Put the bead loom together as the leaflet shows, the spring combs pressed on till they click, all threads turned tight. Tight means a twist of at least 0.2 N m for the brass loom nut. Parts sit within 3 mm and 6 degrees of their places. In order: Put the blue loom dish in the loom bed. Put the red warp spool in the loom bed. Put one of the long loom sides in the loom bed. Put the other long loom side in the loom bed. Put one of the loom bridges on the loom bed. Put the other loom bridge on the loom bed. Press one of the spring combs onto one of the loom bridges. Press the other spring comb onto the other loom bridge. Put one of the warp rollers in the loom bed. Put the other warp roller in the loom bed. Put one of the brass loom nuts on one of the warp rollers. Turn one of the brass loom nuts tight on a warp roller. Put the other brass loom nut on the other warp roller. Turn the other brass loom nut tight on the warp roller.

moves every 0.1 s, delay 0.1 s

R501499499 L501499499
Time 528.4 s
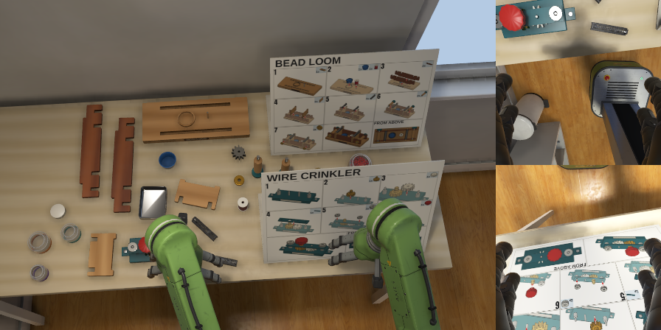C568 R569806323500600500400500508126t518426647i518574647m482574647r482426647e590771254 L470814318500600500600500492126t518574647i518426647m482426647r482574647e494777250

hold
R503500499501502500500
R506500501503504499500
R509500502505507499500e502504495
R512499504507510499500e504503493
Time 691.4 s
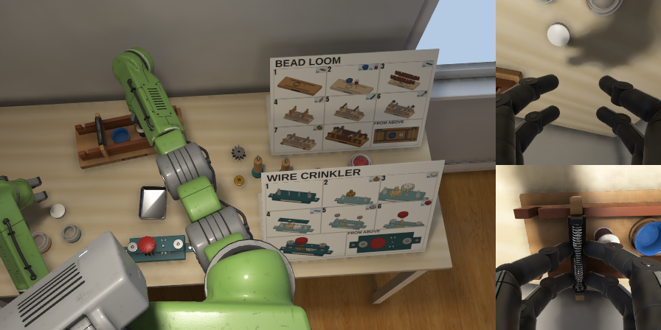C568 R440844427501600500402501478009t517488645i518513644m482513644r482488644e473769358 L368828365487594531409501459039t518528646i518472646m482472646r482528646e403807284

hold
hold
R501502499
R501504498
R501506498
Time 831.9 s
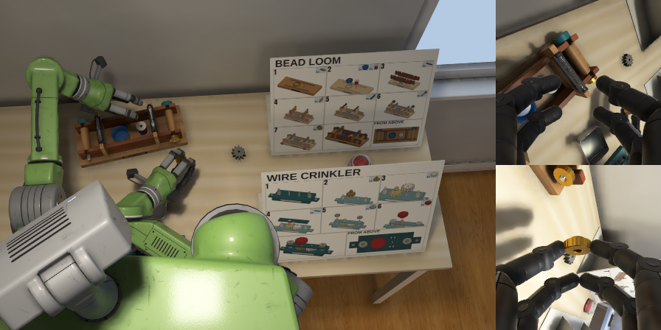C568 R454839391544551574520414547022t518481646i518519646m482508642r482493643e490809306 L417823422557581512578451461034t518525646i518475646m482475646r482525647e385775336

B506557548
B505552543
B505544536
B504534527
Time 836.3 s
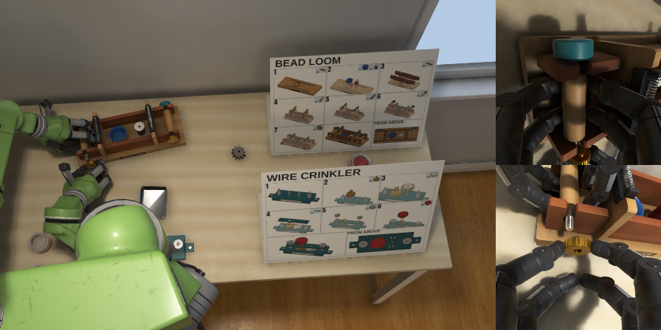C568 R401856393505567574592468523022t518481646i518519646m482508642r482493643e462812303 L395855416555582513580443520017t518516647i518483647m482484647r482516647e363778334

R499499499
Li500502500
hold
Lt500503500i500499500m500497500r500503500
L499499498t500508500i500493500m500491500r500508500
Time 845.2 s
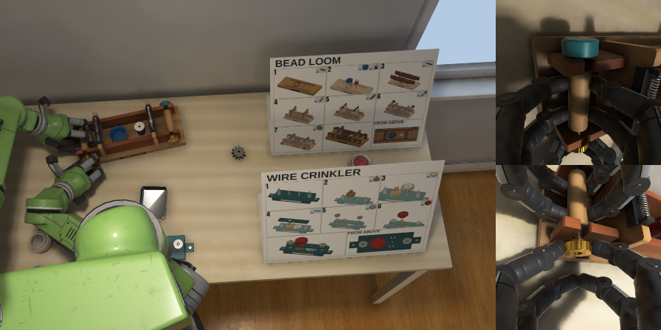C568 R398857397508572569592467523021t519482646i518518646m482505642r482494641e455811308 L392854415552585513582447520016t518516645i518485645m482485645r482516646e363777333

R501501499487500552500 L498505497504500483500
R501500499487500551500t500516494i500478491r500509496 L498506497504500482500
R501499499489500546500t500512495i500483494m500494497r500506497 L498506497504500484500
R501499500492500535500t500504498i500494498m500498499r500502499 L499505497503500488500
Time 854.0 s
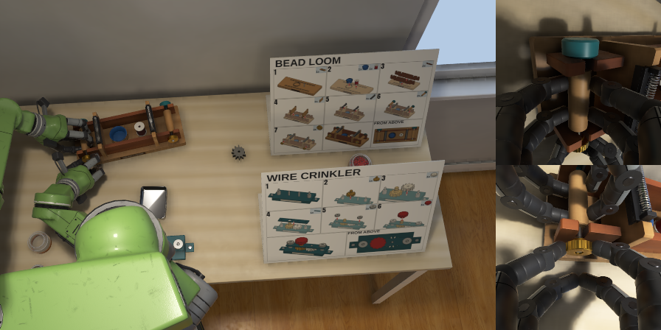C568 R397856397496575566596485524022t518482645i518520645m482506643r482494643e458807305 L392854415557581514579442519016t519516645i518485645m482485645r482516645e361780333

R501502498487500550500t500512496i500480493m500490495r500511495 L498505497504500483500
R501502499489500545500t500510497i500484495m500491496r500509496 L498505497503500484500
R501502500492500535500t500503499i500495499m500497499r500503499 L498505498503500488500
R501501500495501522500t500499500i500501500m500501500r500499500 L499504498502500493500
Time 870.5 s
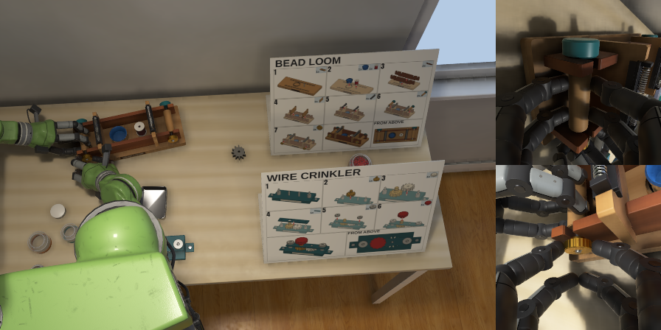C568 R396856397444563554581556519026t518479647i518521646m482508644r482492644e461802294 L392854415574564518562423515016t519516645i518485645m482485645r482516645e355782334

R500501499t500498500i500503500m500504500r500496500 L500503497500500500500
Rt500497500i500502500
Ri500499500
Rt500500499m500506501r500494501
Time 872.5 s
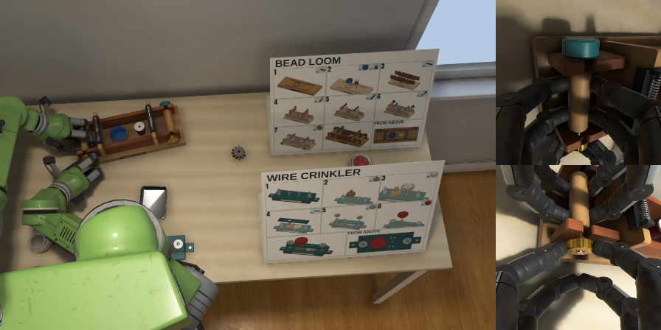C568 R397856397512570571590463522021t519483646i518520646m482506642r482493642e453801309 L392854415550585513583448520016t519516645i518485645m482485645r482516645e363780332

R501503499486500551500t500510496i500484494m500496498r500504498 L498505497504501483500
R501502499487500551500t500512495i500481493m500494496r500507496 L498505497504500483500
R501502498488500546500m500493496 L498505497504500484500
R501501499491500537500t500506498i500491498m500497499r500503499 L498505498503500487500
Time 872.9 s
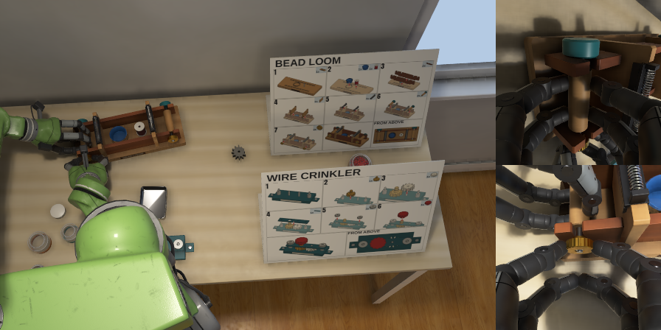C568 R396856397461572557592532523021t519483646i518520645m482506641r482494641e462800297 L392854415568571517569430516016t519516645i518485645m482485645r482516645e357782333

R501501500494500527500t499500500i500501500m500501501r500499501 L499504498502500491500
R501501500497500512500t500499500m500502501r500498501
R500501499501500497500t500499499i500502500m500502500r500498500 L500503498499500501500
R499501499505500481500t500499499i500502500m500503500r500497500e503499507 L501502498498500507500
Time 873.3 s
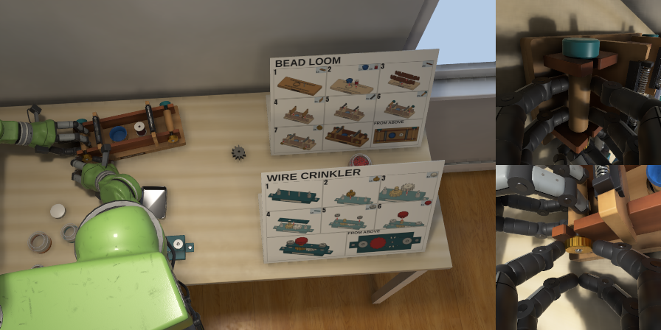C568 R396856397447565554584550521026t519480646i518522646m482508642r482492642e462801294 L392854415573566518564425515016t518516645i518485645m482485645r482516645e356783334

R499501499508500468500t500498500i500503500m500503500r500497500 L502502498497500511500e510501495
R499500500510500458500i500502500e494502525 L502502498496500515500
R500499500513500451500i500500501m500508502r500493502 L503502498496500517500
R500498501514501449500t500503501i500497501m500506504r500494504 L503502498496500518500
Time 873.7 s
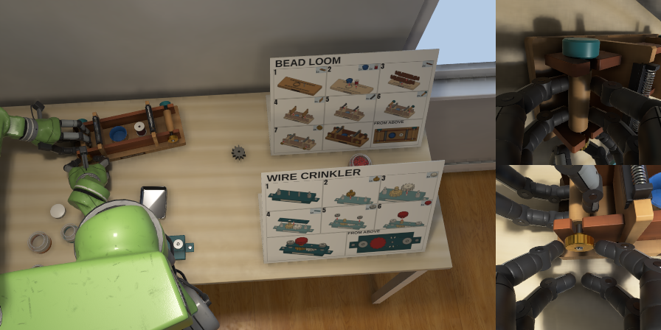C568 R397858397486576564597496525030t519478646i518524646m482512643r482488643e460802303 L392854415560579515577439518016t518516645i518485645m482485645r482516645e360782332

R499497501513501451500m500505504 L503502498496500517500
R499497500510501459500t500504500i500495500 L502502499496500514500
R499498499507501471500i500496499m500498500r500502500 L502502498497500510500
Rt500507497i500488496m500490496r500510496 L501503498
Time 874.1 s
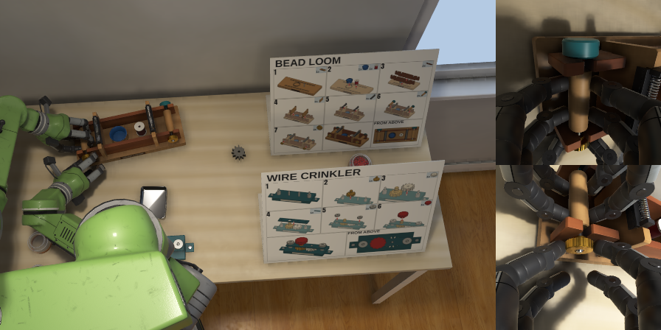C568 R398856398527561574579441519025t519481647i518522647m482516647r482484646e446803313 L392854415544589511587455521016t518516645i518485645m482485645r482516645e365779333

R500500499499500502500t500511496i500483494m500485494r500515494 L500503498500500500500
R501501499495500518500t500508497i500488496m500492497r500508497 L500503497501500494500
R502501499491500532500t500507498i500489497m500498500r500502500 L499504497503500489500
R502502499488500543500 L498504497504500485500
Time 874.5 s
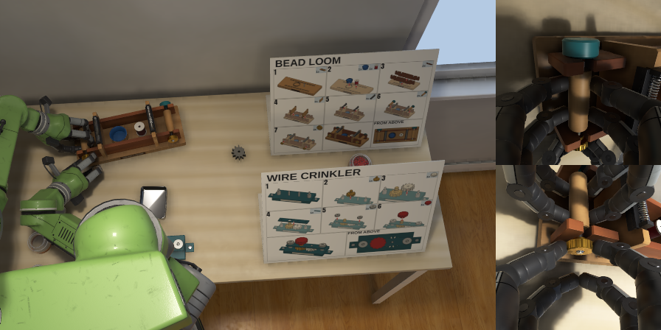C568 R397856397514569571589460522022t519483646i518521646m482507643r482493643e452802310 L392854415549586512584449520016t518516645i518485645m482485645r482516645e363780333

R501502498487499550500t500508497i500487496m500498499r500502499 L498505497504500483500
R501501498487500551500m500497499r500503499 L498505497504501483500
R500499499488500548500 L498505497504500484500
R501499500491500540500t500505498i500493498m500499499r500501499 L498505498503500487500
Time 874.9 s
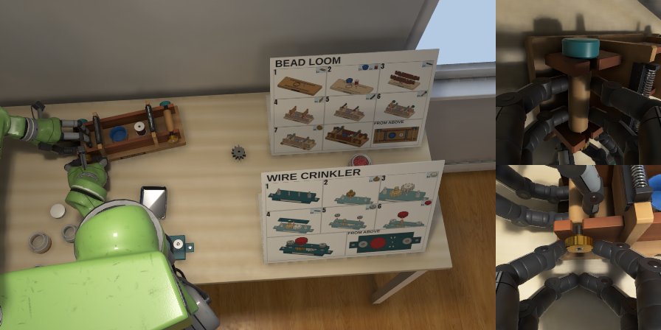C568 R396857397463573557593529523022t519483646i518520646m482507643r482493643e462801298 L392854415568572517570430516016t518516645i518485645m482485645r482516645e358783332

R501499500494501529500t500501500i500499500m500501500r500499500 L499504498502500490500e492506503
R501499500497501516500t500499500i500501500
R501499500501500500500i500502500m500502500r500498500 L500503498500500500500
R500499500505499484500t500499499i500503500m500503500r500497500 L501502498499500506500e505505496
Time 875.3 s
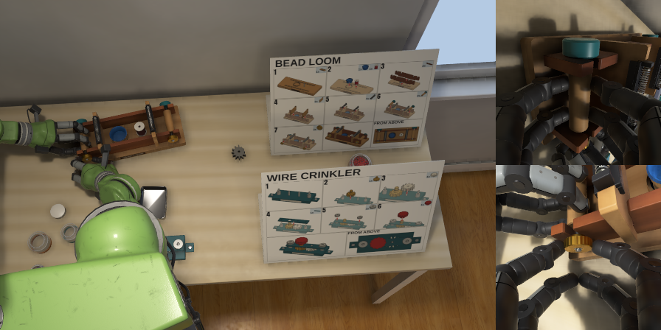C568 R396856397447565554584551520026t519480647i518522646m482508643r482492643e462803294 L392854415574565518564424515016t518516645i518485645m482485645r482516645e356784333

R499501499508499470500t500498499i500503500m500503500r500497500 L502502498497500511500
R499500499510500460500t500497500i500503500m500504501r500496501 L502502498496500514500
R500499500512501452500t500498500i500501500m500507501r500493501 L503502498496500516500
R500498501514501449500t499504500i500495500m500506503r500494503 L503502499496500518500
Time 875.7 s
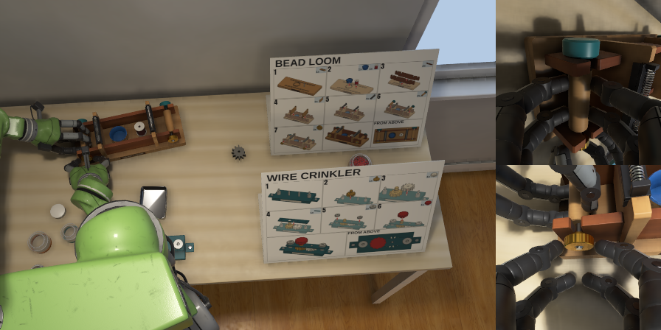C568 R397858397484576563597500525031t519477646i518525646m482513644r482487644e460801303 L392854415561578515576437518016t519516645i518485645m482485645r482516645e360784332

R499497501513501451500i500495500 L503502499496500517500t500481492r500468483
R499497500511501457500i500495500m500501502r500499502 L502502499496500515500
R499498499508501469500t500501500i500497499m500498500r500501500 L502502498497500511500
R499499499505500480500t500507497i500488495m500489495r500510496 L502503498498500507500
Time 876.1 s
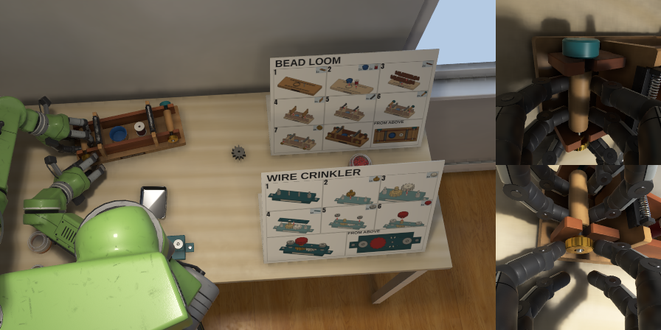C568 R398856397526561574580443519025t518481646i518521647m482516646r482483646e447802313 L392854415544589511587455521016t518516645i518485645m482485645r482516645e365781333

R500500499502500491500t500513495i500480492m500481492r500518492 L501503498
Rt500514494i500478491m500482492r500518492
Rt500515494i500477491m500488495r500513495
hold
R500500499499500502500t500515494
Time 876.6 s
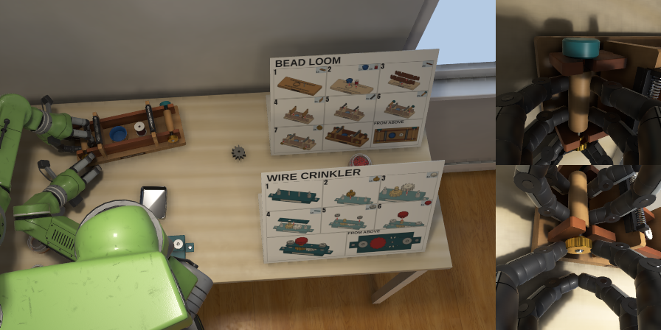C568 R398856397531558575575436518021t518483646i518519646m482505642r482494642e444803314 L392854415542590511588457521016t518516645i518485645m482485645r482516645e366781333

R500500499498500508500 L500503498500500498500
R500500499495500518500 L500504498501500494500
R501500499492500531500 L499504498503500490500
R501501499489500541500t500514495i500478492m500490495r500509495 L498504497503500486500
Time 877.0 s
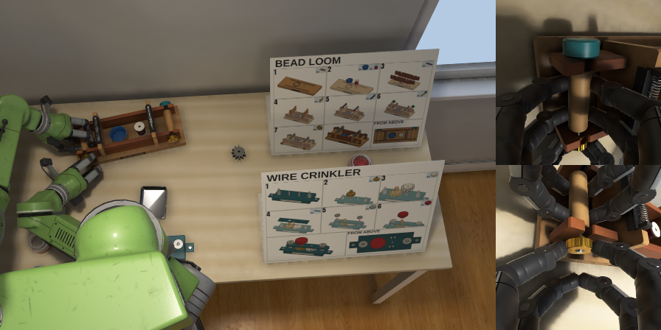C568 R397856397520566572585451521021t518483646i518520646m482506642r482494643e451802310 L392854415547588512585452521016t518517645i518485645m482485645r482516645e364782332

R501502499488499548500 L498505497504500483500
R501502499487499551500t500513495i500479492m500491496r500508496 L498505497504500482500
R501501499488500548500t500512496i500480493m500492497r500507497 L498505497504500484500
R501500500490501542500t500508497i500487496m500495498r500505498 L499505498503500486500
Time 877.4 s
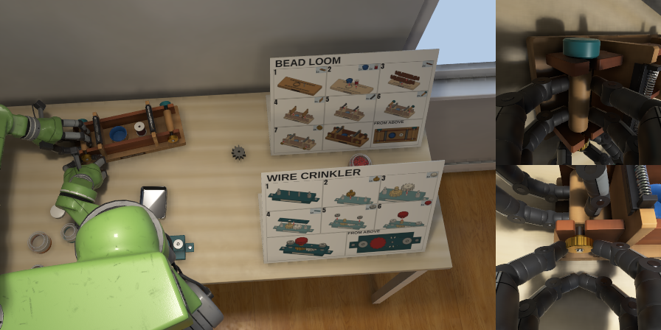C568 R396857397471575560595518524021t518483646i518520646m482506642r482494643e462800298 L392854415565574516572433517016t518517645i518485645m482485645r482516645e358784332

R501500500493501531500t500502499i500497499m500499499r500501499 L499504498502500489500
R501500500496500518500t500500499i500501500m500501500r500499500 L499504498502500493500
R500500500500500502500t500499500i500502500m500501500 L500503498501500499500
R500500499504500487500t500499500i500502500m500502500r500499500 L501503498499500503500
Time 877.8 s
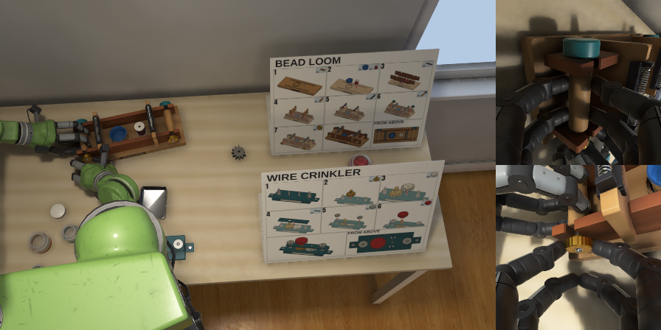C568 R396856397445564554582553520025t518481646i518521646m482507643r482493643e462801294 L392854415574564519563423515016t518517645i518485645m482485645r482517645e356785332

R500501499507499472500t500499500i500502500m500502500r500498500e503499512 L501502498498500506500
R500501499509499462500t500497500i500503500m500503500r500497500 L501502498498500508500
R499500501512500453500i500501500r500497500 L502502498498500510500e508502497
R499499501513501449500t500503500i500497500m500507503r500493503 L502502498497500510500
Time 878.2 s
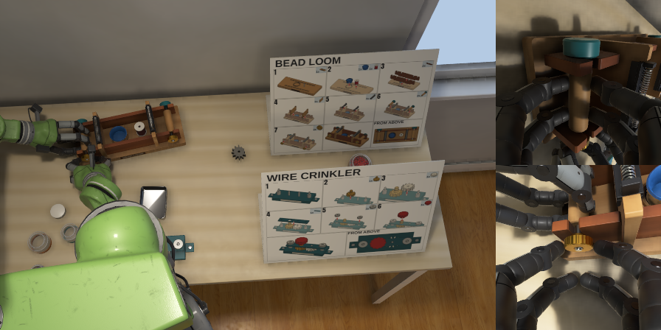C568 R397857397474575560596513525030t518478646i518524646m482510643r482490643e461801302 L392854415568571517569430517016t518517645i518485645m482485645r482516645e358784332

R499497501514501450500i500496500 L502502498497501510500
R500497500512501455500t500504500i500496500m500505503r500495503 L501502498497501509500
R500498499509501466500t500501499i500497499m500500501r500500501 L501502498498500507500
R499498499505501479500t500506497i500489496m500490496r500510496 L501503498499500505500
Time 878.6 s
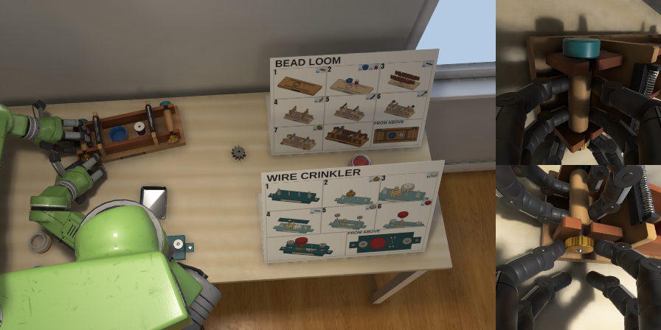C568 R398857398522564573583448521025t518481646i518522647m482516646r482484646e447802312 L392854415559580514578440519016t518517645i518485645m482485645r482516645e361783332

R500499499500500496500t500513495i500481493m500481492r500519492 L501503498
R501500499497500512500t500515494i500478491m500481491r500519491
R502501499493500528500t500512496i500481493m500490496r500510496
R502501499489500539500t500510496i500484494m500494497r500506497
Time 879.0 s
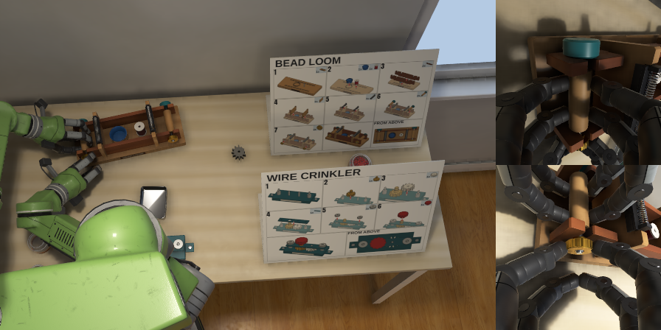C568 R398856397522564573583448520021t518483645i518520646m482506642r482494642e450802311 L392854415556581514579442519016t518517645i518485645m482485645r482516645e361783332

R502502499487500548500t500511496i500482493m500491496r500509496
R501502499487500551500t500513495i500479492m500489495r500511495
R501502498488500549500
R501502499489500544500t500510496i500484494m500492496r500508496
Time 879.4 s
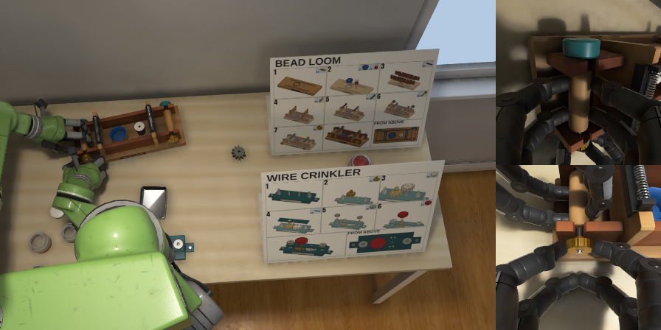C568 R396856397474575561596514524021t519483645i518520646m482506643r482494643e462800299 L392854415556582514579442519016t518517645i518485645m482485645r482516645e361783332

R501501499492500534500t500503499i500494499m500497499r500503499
R500501499495500522500t500499500i500501500m500501500r500499500
R499501499499500505500t500499500m500501500r500499500
R499501499503500490500t500499500i500502500m500502500r500498500
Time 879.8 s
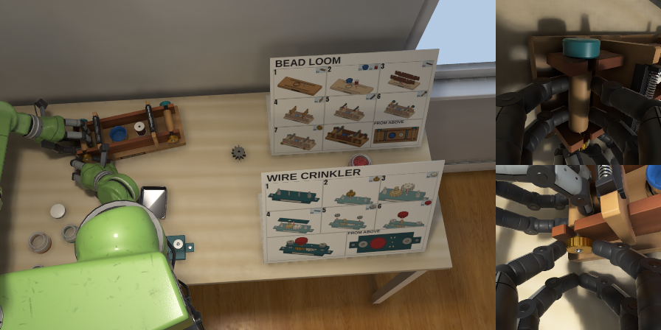C568 R396856397445564554582553520025t519481646i518522646m482507643r482493643e462801294 L392854415556581514579442519016t518517645i518485645m482485645r482516645e361783332

R499501499506500475500t500498500i500502500m500502500r500498500
R499501499509500464500t500497500i500502500m500503500r500497500
R500499500511500455500m500504501r500496501
R500499501513500449500t500501501i500499501m500508504r500493504
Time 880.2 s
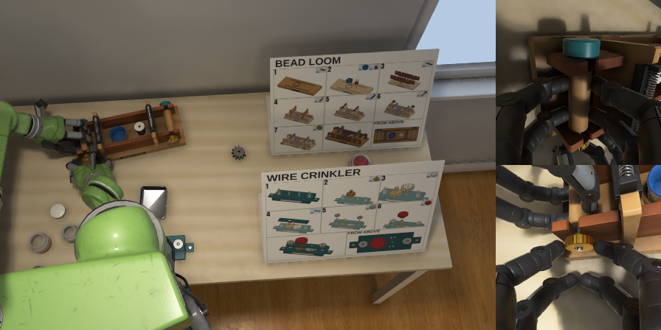C568 R396857397472575560596517524030t519478646i518524646m482510643r482490643e461799301 L392854415556581514579442519016t518517645i518485645m482485645r482516645e361783332

R499497502514501449500t500503501i500496501
R499497500513501454500t500504500m500504502r500496502
R499497499509501465500t500504500i500495500
R500499499505500476500t500503499i500495499m500496499r500504499
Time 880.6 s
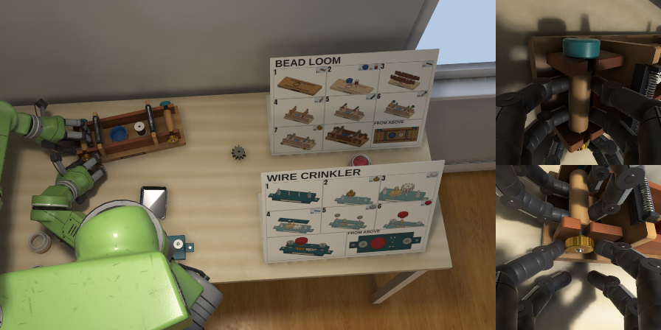C568 R398857397521565573584450520025t519481647i518522647m482516647r482484647e447801312 L392854415556581514579442519016t518517645i518485645m482485645r482516645e361783332

R501500499501500493500t500508497i500486495m500487495r500513495
R501500499497500509500t500514494i500479491m500480491r500520491
R502500500493500525500i500480492m500485493r500515493
R502501500490500537500t499511496i500484494m500493497r500507497
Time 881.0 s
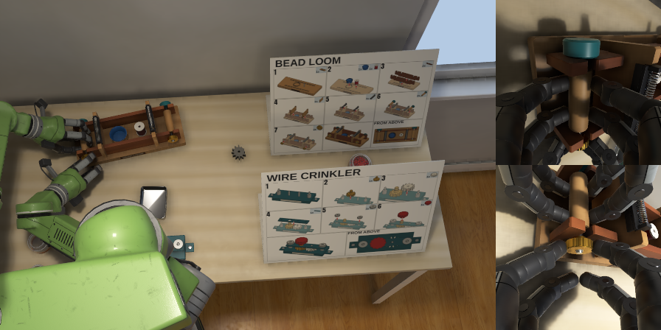C568 R398856397523564573582447520021t519483646i518520646m482506643r482494643e449801311 L392854415556581514579442519016t518517645i518485645m482485645r482516645e361783332

R501502499488500546500t499509497i500485495m500495498r500506498
R501502498487500551500i500486495r500505498
R501502498487500549500t500508497m500496498r500505498
R501502499489500545500t500506498i500488497m500496499r500504499
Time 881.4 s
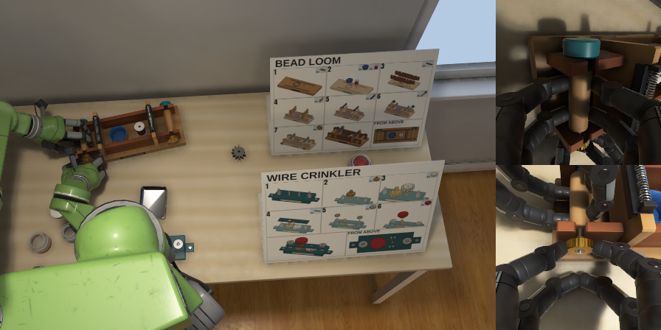C568 R396856397476575561596511524022t518483646i518521646m482506643r482494643e462799300 L392854415556582514579442519016t518517645i518485645m482485645r482516645e361783332

R501502499492500536500t500503499i500495499m500498499r500502499
R501501500495501525500t499500500i500501500m500500499r500499500
R500500500497500514500t500500499m500501500
R500499500t500499499i500502500m500502500r500498500
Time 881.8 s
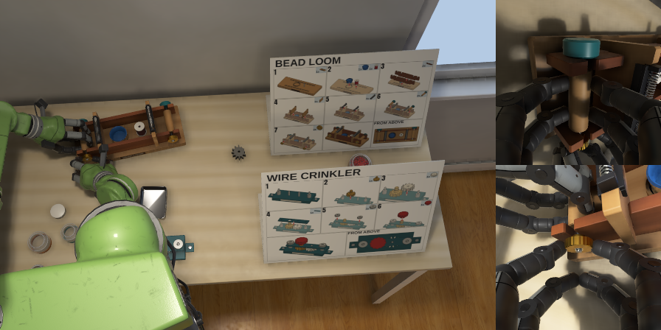C568 R396856397445564554582554520025t518481647i518521646m482507643r482493643e461800294 L392854415556581514579442519016t518517645i518485645m482485645r482516645e361783332

Rt500499500i500503500m500502500r500498500
Rt500497500i500504500m500504500r500496500
Rt500497500i500503500
Rt500498500i500501500m500509502r500490502
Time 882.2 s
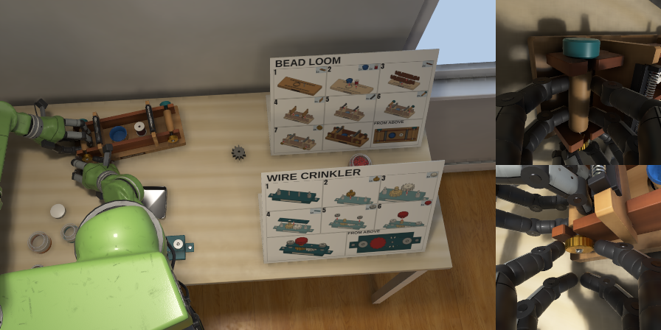C568 R396856397443563554580556520030t518479646i518525646m482510643r482490643e461801294 L392854415556581514579442519016t518517645i518485645m482485645r482516645e361783332

R500500499501501494500i500498500m500510502r500490502
R500500499503501486500i500497500m500509502r500491502
R500500499506500476500m500506502e503497509
R500501499507500469500i500499500r500497501
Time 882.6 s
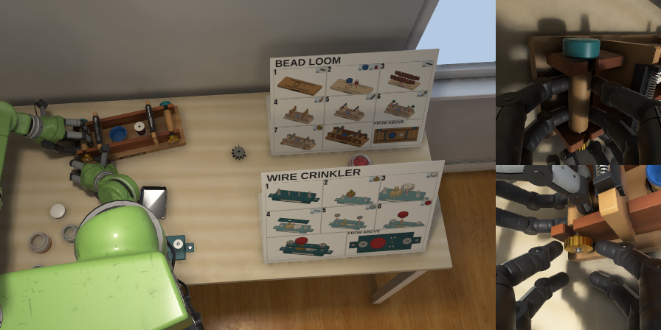C568 R396857397452568556587545521030t518478646i518524646m482520645r482480646e462799296 L392854415556581514579442519016t518517645i518485645m482485645r482516645e361783332

R500499500509500466500r500498501
R500499500509501465500
R500499500508501470500
R500498500506500476500
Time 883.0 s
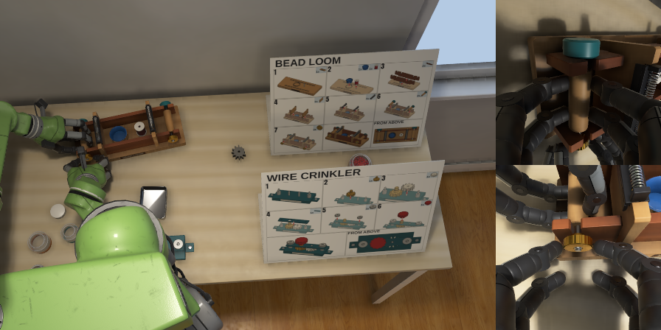C568 R397857397486575564597498523030t518477646i518523646m482523646r482478647e459799304 L392854415556582514579442519016t518517645i518485645m482485645r482516645e361783332

R500499500503500485500
Ri500499500m500499500r500502500
Rt500504500i500495500m500495500r500505500
R501500499500500500500r500505500
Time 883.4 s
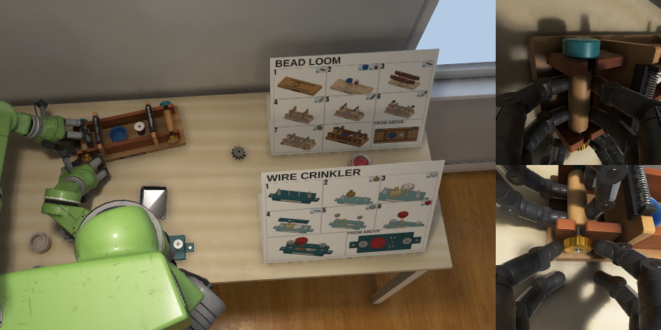C568 R397857397500574567595480523029t518478646i518522646m482522646r482478647e457800307 L392854415556581514579442519016t518517645i518485645m482485645r482516645e361783332

Rt500504500i500495500m500495500r500505500
Rt500499500i500501500m500495500r500505500
Rt500510497i500485495m500486495r500514495
Rt500523489i500467483m500470483r500530483
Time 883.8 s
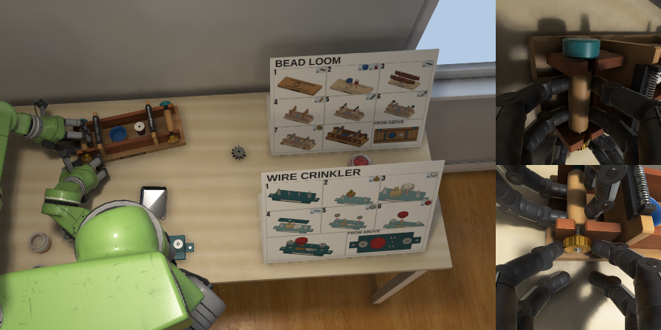C568 R398857397500574567595480523025t518479647i518520647m482515646r482485647e457800306 L392854415556581514579442519016t518517645i518485645m482485645r482516645e361783332

Rt500534481i500454470m500460471r500540471
Rt500534481i500455469m500468476r500532476
Rt500534481i500454469m500468477r500532477
R500499499
